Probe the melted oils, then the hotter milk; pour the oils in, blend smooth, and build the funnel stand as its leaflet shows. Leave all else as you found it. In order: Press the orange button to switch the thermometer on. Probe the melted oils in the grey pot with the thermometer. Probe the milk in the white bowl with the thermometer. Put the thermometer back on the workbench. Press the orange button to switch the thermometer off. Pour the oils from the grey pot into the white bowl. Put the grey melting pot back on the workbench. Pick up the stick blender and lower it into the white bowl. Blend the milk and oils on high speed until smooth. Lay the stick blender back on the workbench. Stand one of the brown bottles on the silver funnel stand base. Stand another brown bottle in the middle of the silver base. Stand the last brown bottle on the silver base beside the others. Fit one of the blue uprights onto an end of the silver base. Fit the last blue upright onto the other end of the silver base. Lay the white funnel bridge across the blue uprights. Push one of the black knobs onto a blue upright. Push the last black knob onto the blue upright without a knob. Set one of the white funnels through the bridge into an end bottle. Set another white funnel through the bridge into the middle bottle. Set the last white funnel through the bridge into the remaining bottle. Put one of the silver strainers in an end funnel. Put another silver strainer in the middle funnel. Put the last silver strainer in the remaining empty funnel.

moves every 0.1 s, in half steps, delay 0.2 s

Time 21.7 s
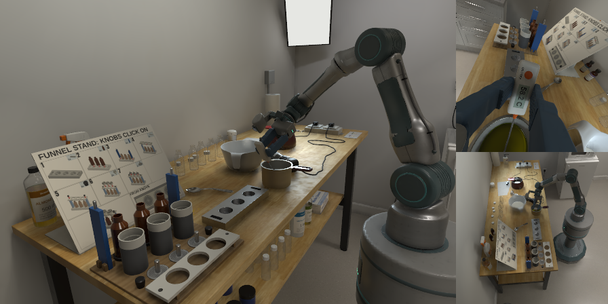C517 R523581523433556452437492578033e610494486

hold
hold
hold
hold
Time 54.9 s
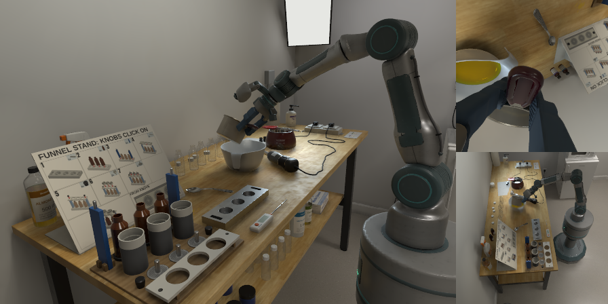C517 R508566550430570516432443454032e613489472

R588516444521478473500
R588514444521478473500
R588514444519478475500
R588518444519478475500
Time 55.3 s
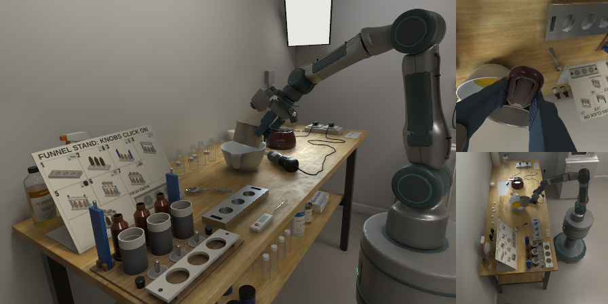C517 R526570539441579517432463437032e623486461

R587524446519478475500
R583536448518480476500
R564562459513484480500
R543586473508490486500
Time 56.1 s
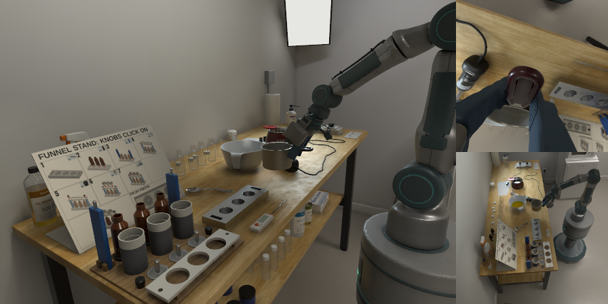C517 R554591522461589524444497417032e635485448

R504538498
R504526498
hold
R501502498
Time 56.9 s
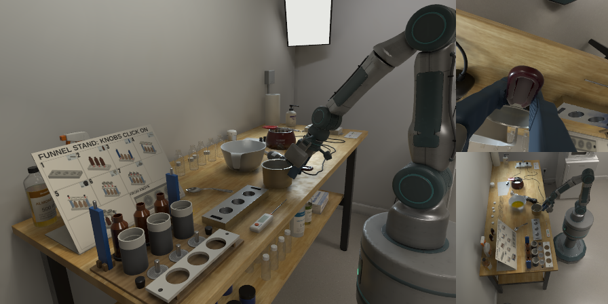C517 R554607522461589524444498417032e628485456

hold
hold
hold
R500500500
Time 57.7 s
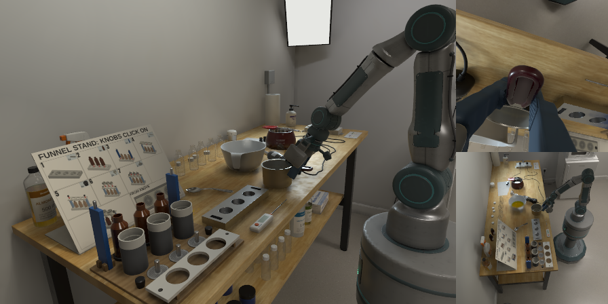C517 R554607522461589524443498418032e627486456

R504498498500500500515
R502498497
R501496496
hold
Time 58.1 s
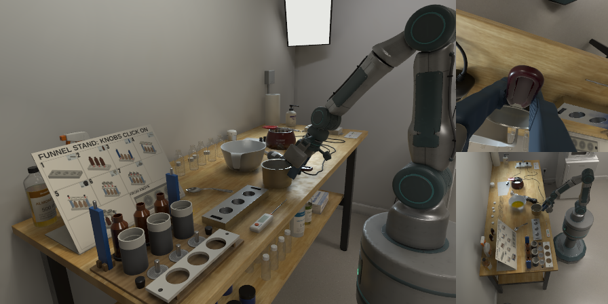C517 R554607522461589524443498418032e627486456

hold
R501498498
hold
hold
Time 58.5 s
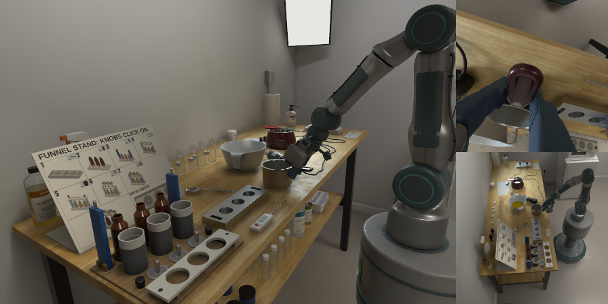C517 R554607521462589524443498418042e627486456

hold
hold
R506480492
R514460485500500500509
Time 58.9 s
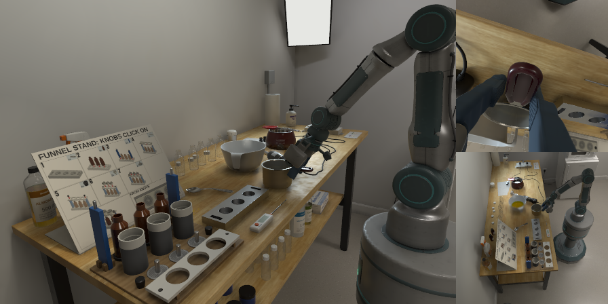C517 R554607521462589524443498418047e627486456

R524436478
R526426482500500500508
R515436514494504498500
R500460550488510496500
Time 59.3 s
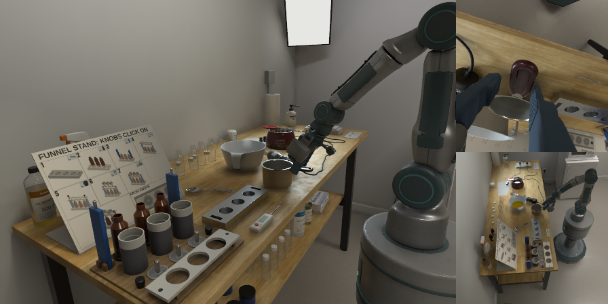C517 R556600519462589524443498418056e634485449

R487490583483516492500
R484510596482520491504
R484520601479522491500
R484520601480522493500
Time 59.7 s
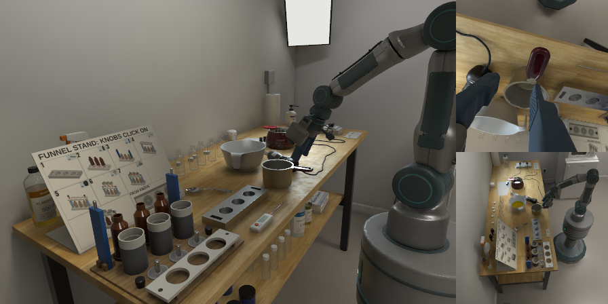C517 R557591527465592520438494422058e632485451

R485520599482522491500
R485518599482520491505
R485518599482520491500
R483520598480520493500
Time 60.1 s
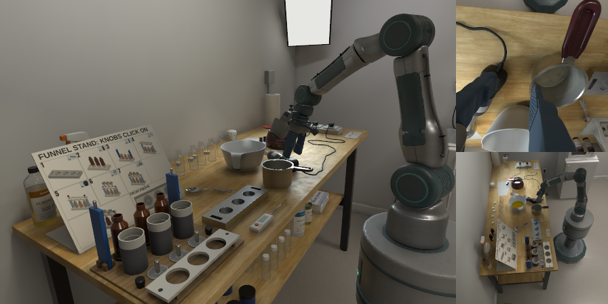C517 R554596549474596510426487434062e617489473

R483520595482520494500
R484518591485520493503
R487512573488516493500
R491508551491512496500
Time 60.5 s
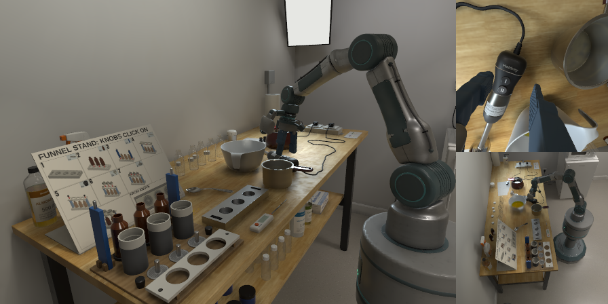C517 R550600570480598499417483448067e607499495

R497502528
R500498510500502500500
hold
R500498497
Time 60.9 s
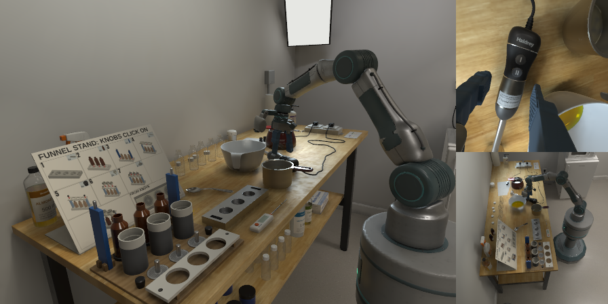C517 R548603582484598493412482457070e602508507

hold
hold
hold
hold
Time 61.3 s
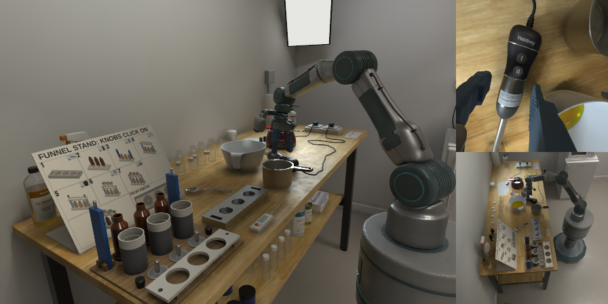C517 R548603583484598493411482457070e601508508

R501496496
hold
hold
hold
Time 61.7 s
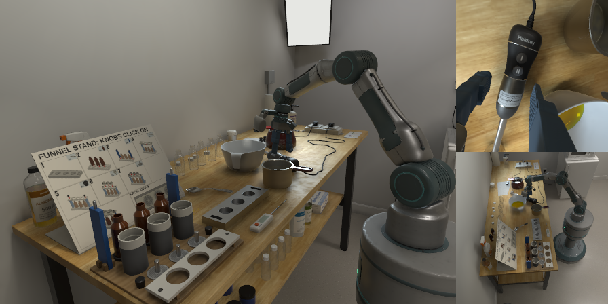C517 R548603583484598493412482457070e601508508

R501518496
R502540494500502500500
R502552497
R502548497500502500495
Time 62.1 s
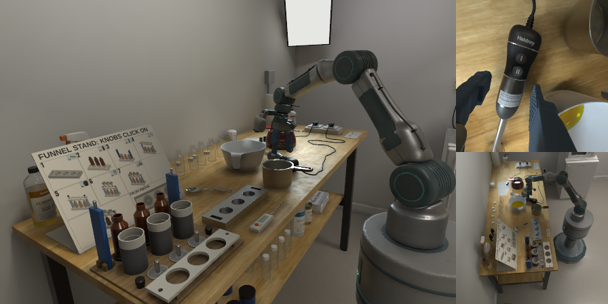C517 R548604582484598493412482457070e601509508

R507540498
R508528499
R506512499
hold
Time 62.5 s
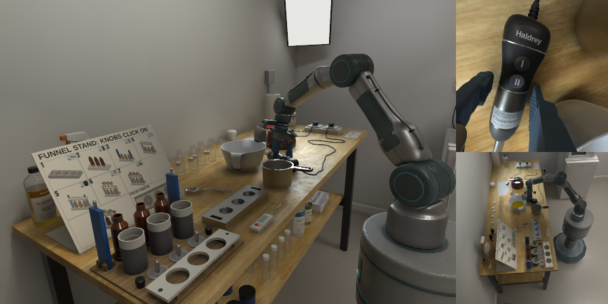C517 R549615582484598493411482458065e600511511

hold
R500498497500500500460
R501498498500500500460
R501498498500500500460
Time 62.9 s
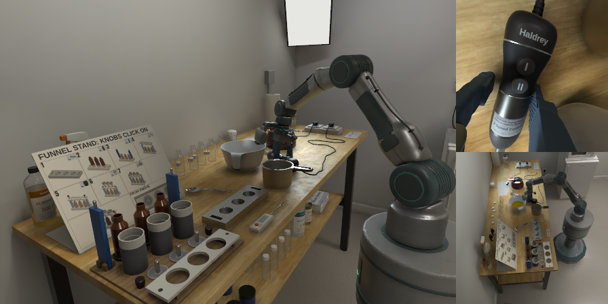C517 R549617582484598493411482458065e600512511

R502498497501500498490
R502498497501500498490
R501498496500500500490
hold
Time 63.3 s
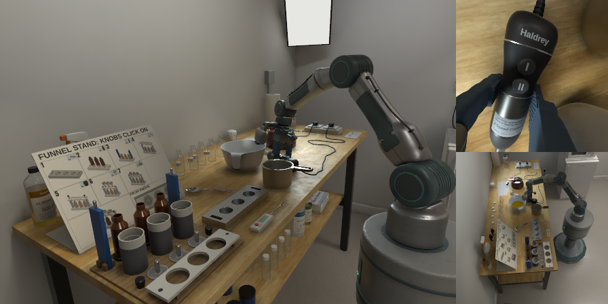C517 R549617582484598493411482458052e600512511

hold
hold
hold
hold
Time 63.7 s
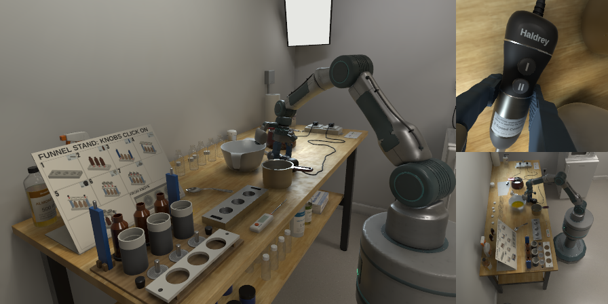C517 R549617582483598493411482458051e600512511

hold
R501466498
R501432498
R501396498500506500500
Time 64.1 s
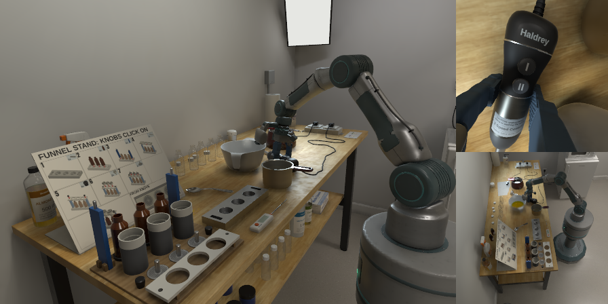C517 R549617582484598493411482458051e600512511

R504380495497514498500
R505390494492524497500
R504410491491532496500
R504426488490536497500
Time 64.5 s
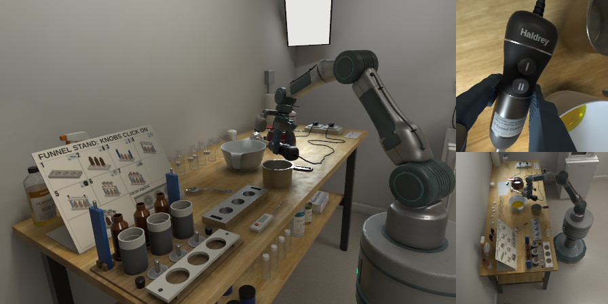C517 R550600582484598491409481463052e602508507

R503426487490536497500
R505426486488534499500
R504428485487534497500
R504430485486534499500
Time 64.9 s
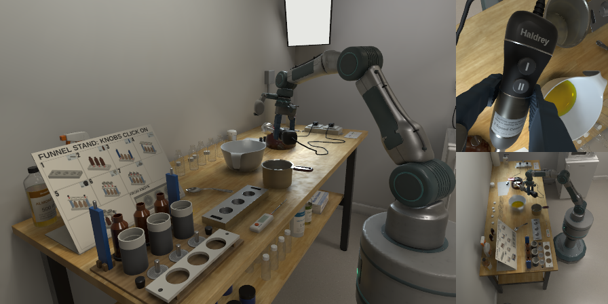C517 R550584580483598487402482489052e604505505

R502432484484534501500
R503432482480532503500
R503434480479532504500
R500436480479532504500
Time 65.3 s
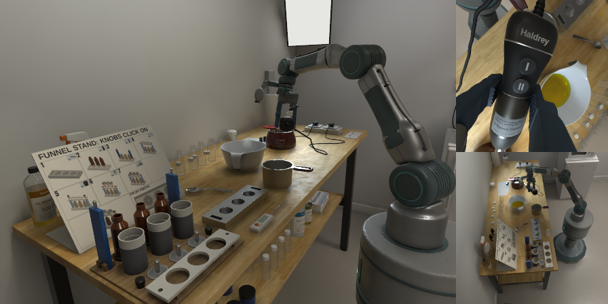C517 R551570577479596481403482517052e606504504

R499436482481530505500
R495438484478528509500
R494440485477528510500
R492442484476528512500
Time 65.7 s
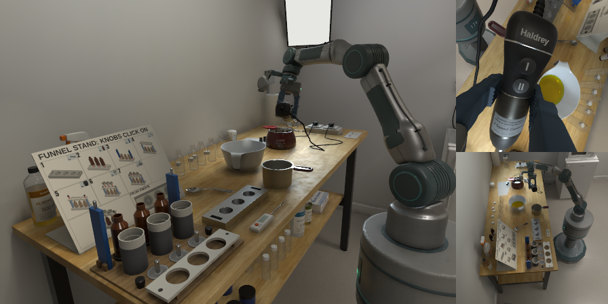C517 R551558574470591472411483542051e609504504

R489442484477526513500
R487442487476526515500
R483444492477524517500
R476450495475522519500
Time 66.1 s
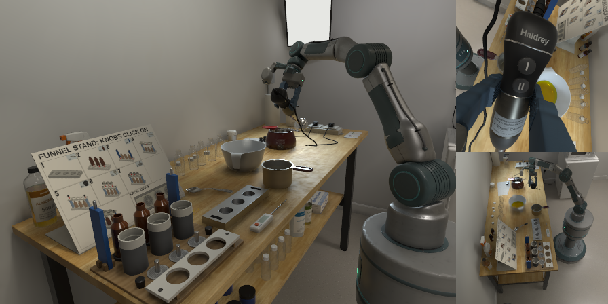C517 R549546571455582465423484562051e611503505

R472452497477522520500
R467454500476520522500
R465454503477518523500
R457460513476516525500
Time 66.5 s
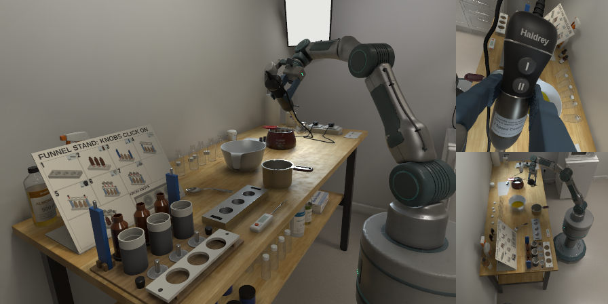C517 R543537570438568461437487577051e614504506

R451464518475516526500
R443468522477514527500
R438468525478512529500
R429472534477510530500
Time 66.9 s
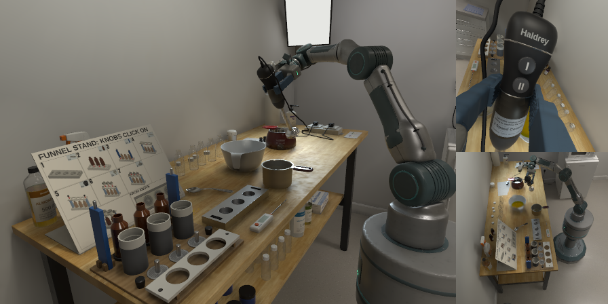C517 R534529573423548459449491586051e613506509

R423480542477508530500
R416486547479506531500
R418486545479506531500
R434488537482504524500
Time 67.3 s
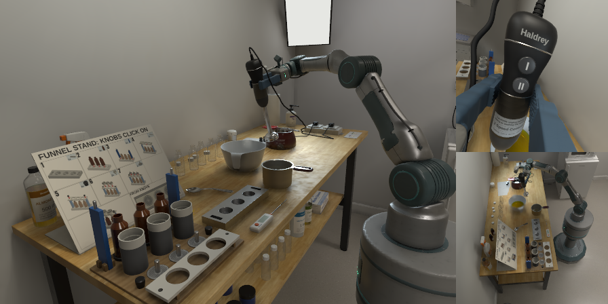C517 R520524581412524459457496590051e608514518

R453488525487504517500
R473490512493504512500
R489492502
hold
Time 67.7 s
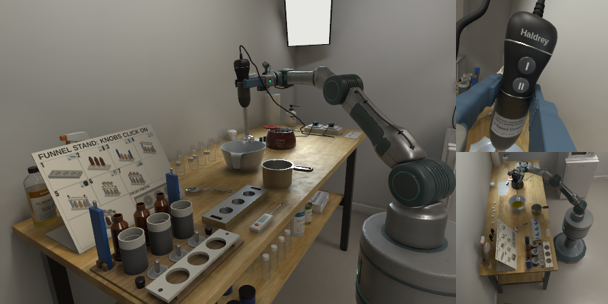C517 R505523590409502459459500591051e601529528

hold
R499494494
R499494494498500499500
hold
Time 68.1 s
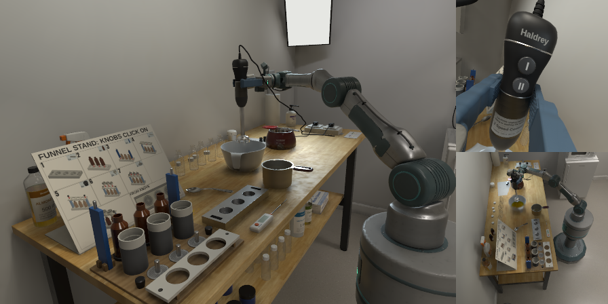C517 R504523591408499460460500592051e600530529

hold
hold
hold
R502494494
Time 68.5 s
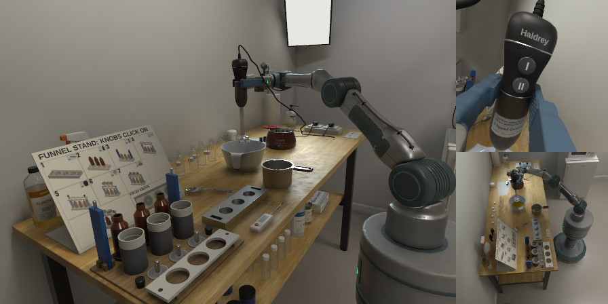C517 R504523591408499460460500592051e600530529

R503494492
hold
hold
hold
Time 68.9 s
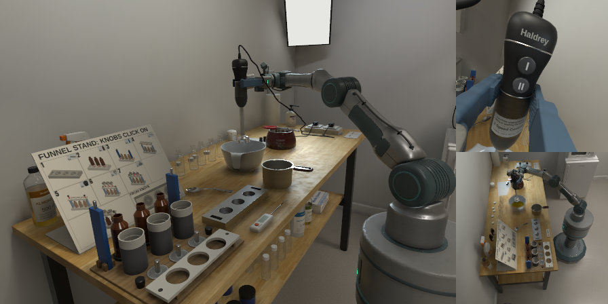C517 R504523591408499460460500592051e600530529

R504524495
R505554496501500498500
R502574497
R501576496
